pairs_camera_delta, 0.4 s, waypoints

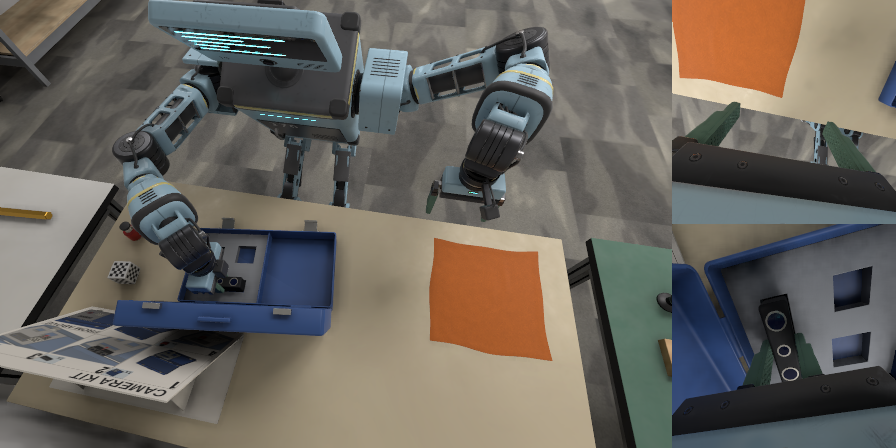R -296 149 820, 3 50 87, 5 -87 50, 29. L 270 -28 714, 3 49 87, -98 -15 12, 110. Base. Camera 823, -3 -49 -87

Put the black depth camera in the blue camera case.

R: position x=+0 y=+4 z=+7 grip=-29 | L: position x=+0 y=+0 z=+0
